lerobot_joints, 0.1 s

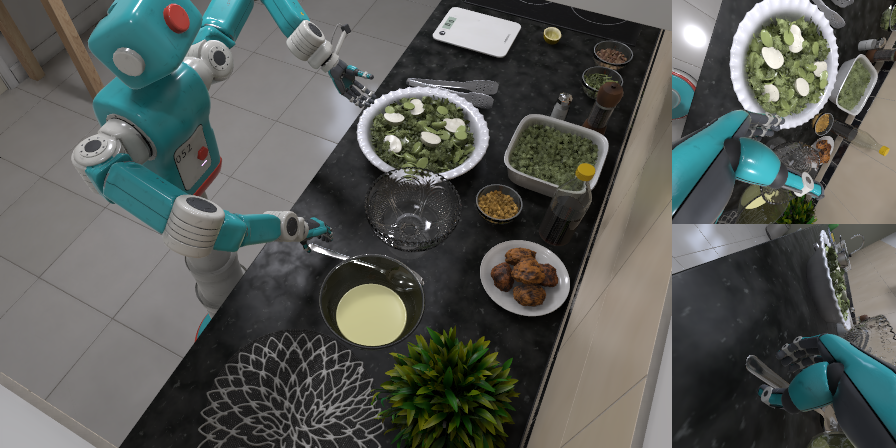R joints 96 13 -135 93 -118 10 -157, 329 30 941, 13 -3 -99, 17 99 -1, 31, tips 10 10 82, 14 51 82, 3 51 83, -8 51 80, -19 52 73. L joints 36 113 -40 137 53 -40 -132, 328 301 1160, 99 -7 -7, 5 -25 97, 63, tips 10 8 81, 14 -69 82, 3 -70 83, -8 -70 80, -19 -69 68. Torso joints 473. Camera 719 -502 1936, -31 49 -82, 88 48 -4
{"right_j1.pos": 95.9, "right_j2.pos": 13.2, "right_j3.pos": -134.8, "right_j4.pos": 93.2, "right_j5.pos": -118.4, "right_j6.pos": 10.3, "right_j7.pos": -156.9, "right_grip.pos": 48, "right_thumb_x.pos": 9.7, "right_thumb_y.pos": 10.4, "right_thumb_z.pos": 82.1, "right_index_x.pos": 14.4, "right_index_y.pos": 50.5, "right_index_z.pos": 82.2, "right_middle_x.pos": 3.1, "right_middle_y.pos": 51.1, "right_middle_z.pos": 82.9, "right_ring_x.pos": -8.2, "right_ring_y.pos": 51.5, "right_ring_z.pos": 80.5, "right_little_x.pos": -18.7, "right_little_y.pos": 52.3, "right_little_z.pos": 72.5, "left_j1.pos": 35.6, "left_j2.pos": 113.4, "left_j3.pos": -40.0, "left_j4.pos": 136.5, "left_j5.pos": 52.8, "left_j6.pos": -39.8, "left_j7.pos": -132.3, "left_grip.pos": 100, "left_thumb_x.pos": 10.0, "left_thumb_y.pos": 7.6, "left_thumb_z.pos": 81.3, "left_index_x.pos": 13.9, "left_index_y.pos": -69.4, "left_index_z.pos": 82.1, "left_middle_x.pos": 2.6, "left_middle_y.pos": -69.8, "left_middle_z.pos": 82.7, "left_ring_x.pos": -8.3, "left_ring_y.pos": -70.2, "left_ring_z.pos": 80.2, "left_little_x.pos": -18.6, "left_little_y.pos": -68.7, "left_little_z.pos": 67.6, "t1.pos": 473.4}

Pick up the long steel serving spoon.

{"right_j1.pos": 100.5, "right_j2.pos": 4.2, "right_j3.pos": -146.7, "right_j4.pos": 85.0, "right_j5.pos": -125.2, "right_j6.pos": -4.8, "right_j7.pos": -142.1, "right_grip.pos": 49, "right_thumb_x.pos": 9.6, "right_thumb_y.pos": 10.1, "right_thumb_z.pos": 82.3, "right_index_x.pos": 14.4, "right_index_y.pos": 50.5, "right_index_z.pos": 82.2, "right_middle_x.pos": 3.1, "right_middle_y.pos": 51.3, "right_middle_z.pos": 82.9, "right_ring_x.pos": -8.2, "right_ring_y.pos": 51.5, "right_ring_z.pos": 80.4, "right_little_x.pos": -18.6, "right_little_y.pos": 52.4, "right_little_z.pos": 72.5, "left_j1.pos": 35.3, "left_j2.pos": 113.6, "left_j3.pos": -39.6, "left_j4.pos": 136.6, "left_j5.pos": 52.9, "left_j6.pos": -39.6, "left_j7.pos": -132.2, "left_grip.pos": 100, "left_thumb_x.pos": 9.9, "left_thumb_y.pos": 7.6, "left_thumb_z.pos": 81.3, "left_index_x.pos": 13.9, "left_index_y.pos": -69.4, "left_index_z.pos": 82.1, "left_middle_x.pos": 2.6, "left_middle_y.pos": -69.7, "left_middle_z.pos": 82.7, "left_ring_x.pos": -8.3, "left_ring_y.pos": -70.2, "left_ring_z.pos": 80.2, "left_little_x.pos": -18.6, "left_little_y.pos": -68.6, "left_little_z.pos": 67.6, "t1.pos": 472.8}
